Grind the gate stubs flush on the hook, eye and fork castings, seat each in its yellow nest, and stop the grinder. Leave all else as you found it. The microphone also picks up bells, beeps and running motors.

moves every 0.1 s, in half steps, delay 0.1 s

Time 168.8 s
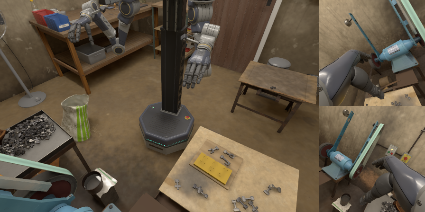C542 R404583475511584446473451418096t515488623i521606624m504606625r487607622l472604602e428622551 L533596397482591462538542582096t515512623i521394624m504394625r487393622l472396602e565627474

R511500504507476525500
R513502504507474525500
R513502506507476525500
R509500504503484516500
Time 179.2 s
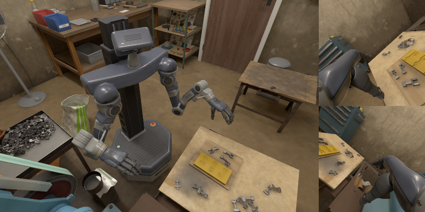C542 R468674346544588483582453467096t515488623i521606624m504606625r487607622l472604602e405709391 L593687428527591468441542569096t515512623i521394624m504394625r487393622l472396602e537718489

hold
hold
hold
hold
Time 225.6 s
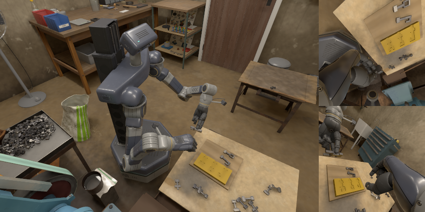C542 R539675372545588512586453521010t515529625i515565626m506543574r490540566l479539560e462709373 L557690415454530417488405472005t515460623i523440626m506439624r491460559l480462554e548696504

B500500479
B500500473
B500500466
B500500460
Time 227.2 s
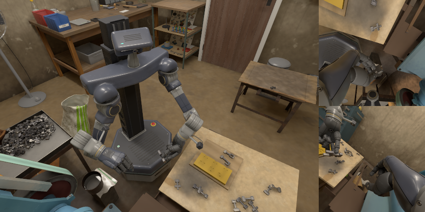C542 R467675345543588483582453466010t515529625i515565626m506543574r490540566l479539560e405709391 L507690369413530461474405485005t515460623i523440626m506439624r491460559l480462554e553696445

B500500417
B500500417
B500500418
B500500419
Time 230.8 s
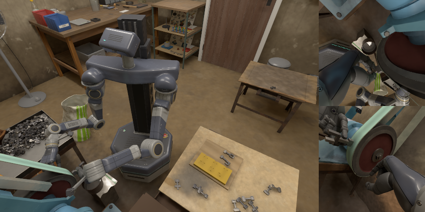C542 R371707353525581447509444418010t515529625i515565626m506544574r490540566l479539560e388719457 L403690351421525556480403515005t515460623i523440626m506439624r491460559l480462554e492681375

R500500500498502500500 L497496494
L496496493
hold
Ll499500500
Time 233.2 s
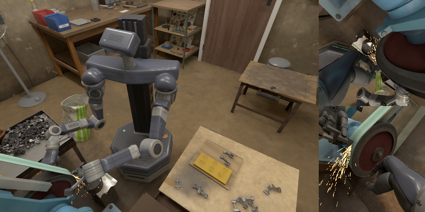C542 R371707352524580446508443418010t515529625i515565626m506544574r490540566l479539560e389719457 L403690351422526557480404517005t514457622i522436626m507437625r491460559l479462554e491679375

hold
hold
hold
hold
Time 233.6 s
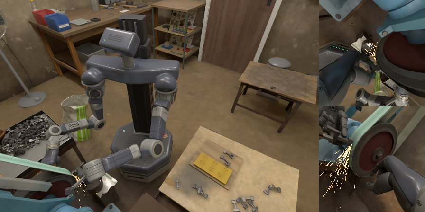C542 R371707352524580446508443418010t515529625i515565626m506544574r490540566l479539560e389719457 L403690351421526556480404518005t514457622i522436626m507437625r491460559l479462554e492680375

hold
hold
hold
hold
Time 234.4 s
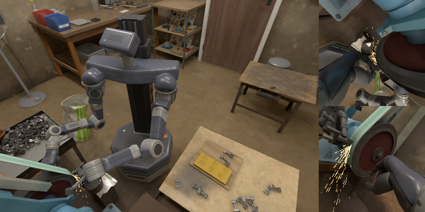C542 R371707352524580446508443418010t515529625i515565626m506544574r490540566l479539560e389719457 L403690351421526556480404518005t514457622i522436626m507437625r491460559l479462554e492680375

hold
hold
hold
hold
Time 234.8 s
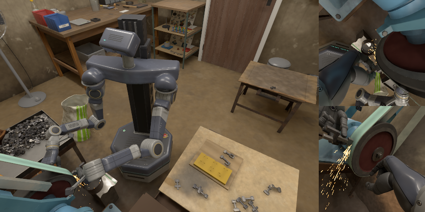C542 R371707352524580446508443418010t515529625i515565626m506544574r490540566l479539560e389719457 L403690351421526556480404518005t514457622i522436626m507437625r491460559l479462554e492680375

hold
hold
hold
hold
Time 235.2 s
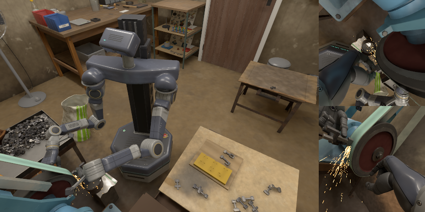C542 R371707352524580446508443418010t515529625i515565626m506544574r490540566l479539560e389719457 L403690351421526556480404518005t514457622i522436626m507437625r491460559l479462554e492680375

hold
hold
hold
hold
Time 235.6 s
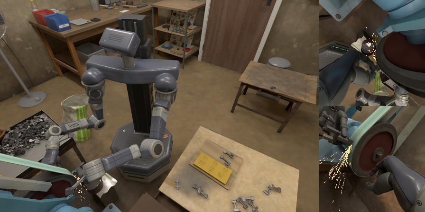C542 R371707352524580446508443418010t515529625i515565626m506544574r490540566l479539560e389719457 L403690351421526556480404518005t514457622i522436626m507437625r491460559l479462554e492680375

hold
hold
hold
hold
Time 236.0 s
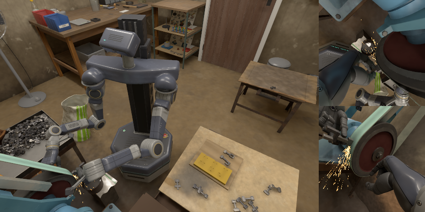C542 R371707352524580446508443418010t515529625i515565626m506544574r490540566l479539560e389719457 L403690351421526556480404518005t514457622i522436626m507437625r491460559l479462554e492680375

hold
hold
hold
hold
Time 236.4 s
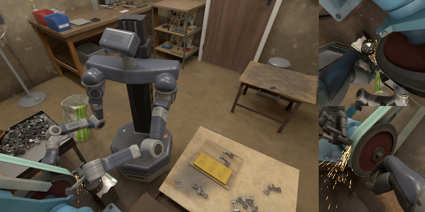C542 R371707352524580446508443418010t515529625i515565626m506544574r490540566l479539560e389719457 L403690351421526556480404518005t514457622i522436626m507437625r491460559l479462554e492680375

hold
hold
hold
hold
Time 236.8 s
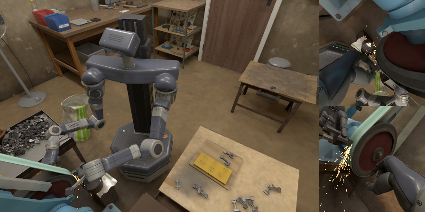C542 R371707352524580446508443418010t515529625i515565626m506544574r490540566l479539560e389719457 L403690351421526556480404518005t514457622i522436626m507437625r491460559l479462554e492680375

hold
hold
hold
hold
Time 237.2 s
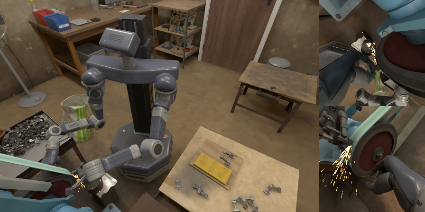C542 R371707352524580446508443418010t515529625i515565626m506544574r490540566l479539560e389719457 L403690351421526556480404518005t514457622i522436626m507437625r491460559l479462554e492680375

hold
hold
hold
hold
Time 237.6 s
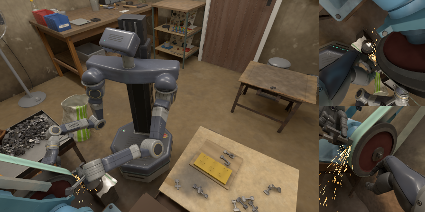C542 R371707352524580446508443418010t515529625i515565626m506544574r490540566l479539560e389719457 L403690351421526556480404518005t514457622i522436626m507437625r491460559l479462554e492680375

hold
hold
hold
hold
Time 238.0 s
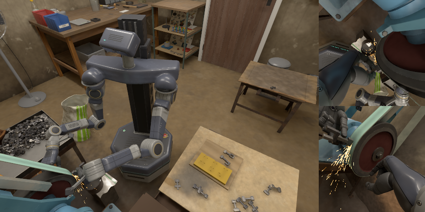C542 R371707352524580446508443418010t515529625i515565626m506544574r490540566l479539560e389719457 L403690351421526556480404518005t514457622i522436626m507437625r491460559l479462554e492680375

hold
L499492494
hold
hold
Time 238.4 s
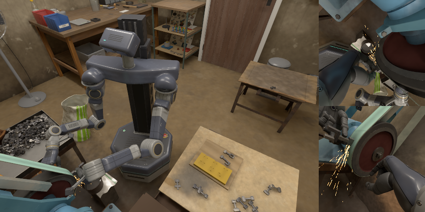C542 R371707352524580446508443418010t515529625i515565626m506544574r490540566l479539560e389719457 L403689350421526555481404518005t515457622i522437626m507437625r491460559l479462554e492680375

L505494505
L513494514
L519498523
L519498523
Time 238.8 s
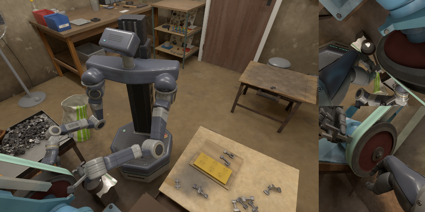C542 R371707352524580446508443418010t515529625i515565626m506544574r490540566l479539560e389719457 L404689351420526555481404519005t515457622i523437626m507437625r491460559l479462554e493682375

L513498516
hold
hold
hold
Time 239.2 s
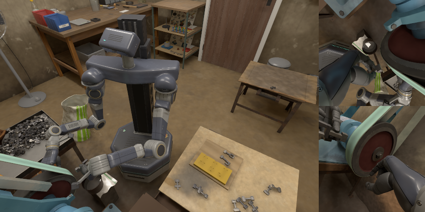C542 R371707352524580446508443418010t515529625i515565626m506544574r490540566l479539560e389719457 L406689354420526554481404519005t515457622i523437626m507437625r491460559l479462554e495685377

hold
hold
L500498502
hold
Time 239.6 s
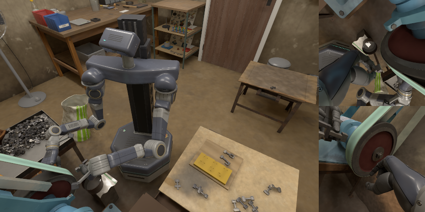C542 R371707352524580446508443418010t515529625i515565626m506544574r490540566l479539560e389719457 L406689354420526555482404519005t515457622i523437626m507437625r491460559l479462554e495685377

L500498502
hold
hold
hold
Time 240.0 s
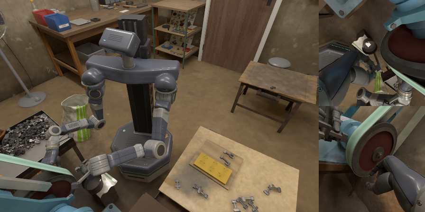C542 R371707352524580446508443418010t515529625i515565626m506544574r490540566l479539560e389719457 L406689355420526555482404519005t515457622i523437626m507437625r491460559l479462554e495685377

hold
hold
hold
hold
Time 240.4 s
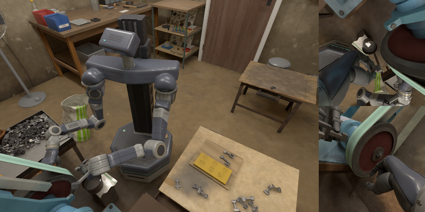C542 R371707352524580446508443418010t515529625i515565626m506544574r490540566l479539560e389719457 L406689355420526555482404519005t515457622i523437626m507437625r491460559l479462554e495685377

hold
hold
hold
hold
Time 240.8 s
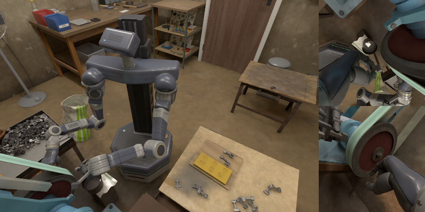C542 R371707352524580446508443418010t515529625i515565626m506544574r490540566l479539560e389719457 L406689355420526555482404519005t515457622i523437626m507437625r491460559l479462554e495685377

hold
hold
hold
hold
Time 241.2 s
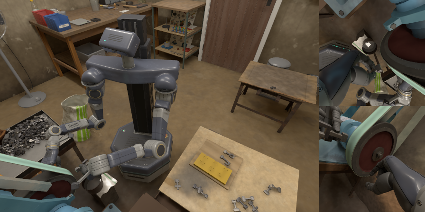C542 R371707352524580446508443418010t515529625i515565626m506544574r490540566l479539560e389719457 L406689355420526555482404519005t515457622i523437626m507437625r491460559l479462554e495685377

hold
hold
hold
hold
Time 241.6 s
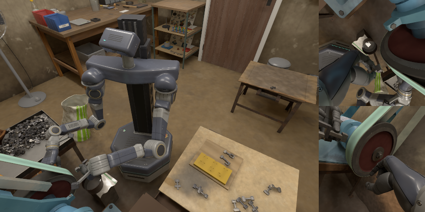C542 R371707352524580446508443418010t515529625i515565626m506544574r490540566l479539560e389719457 L406689355420526555482404519005t515457622i523437626m507437625r491460559l479462554e495685377

hold
hold
hold
hold
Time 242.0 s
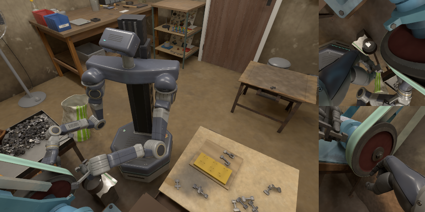C542 R371707352524580446508443418010t515529625i515565626m506544574r490540566l479539560e389719457 L406689355420526555482404519005t515457622i523437626m507437625r491460559l479462554e495685377

hold
R516486538 L527500535494508503500e526522507
R531472573 L553502563489516506500e547542519
R533462585 L565500552483520505500
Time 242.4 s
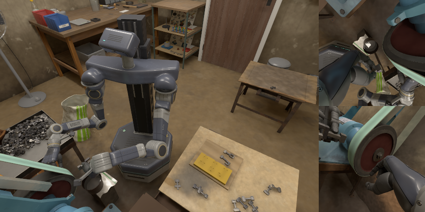C542 R372706355525580446508443418010t515529625i515565626m506544574r490540566l479539560e392720458 L408689357421526556483404521005t515457622i523437626m507437625r491460559l479462554e497687377

R528460582 L564498524478522504500e550514505
R518452572503496506500 L563498498476522503500e556496493
R506438560506492511500 L563496479474522503500e560482486
R492426551509490515500 L564496471472524503500e560478486
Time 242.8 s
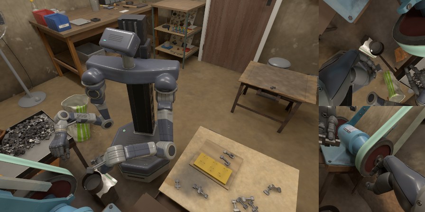C542 R377696374523581447511443418010t515529625i515565626m506544574r490540566l479539560e403721460 L424690363430534563491409540005t515457622i523437626m507437625r491460559l479462554e509691379

R482418544509490517500e361470509 L564496471470524504500e554486494
R479412539509490517500e349450507 L564496471470522504500e551488498
R481416536509490517500 L558496474472520503500e555482497
R490448522506492509500 L538498484484512501500e538482497
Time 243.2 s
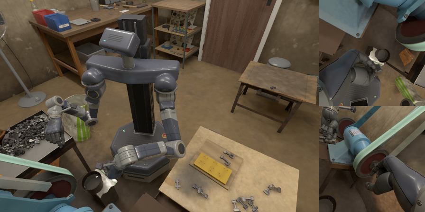C542 R373678383515587454523451416010t515529625i515565626m506544574r490540566l479539560e377715461 L438690357440547565502420559005t515457622i523437626m507437625r491460559l479462554e521688377

R498482509
hold
L500498502500500500500
hold
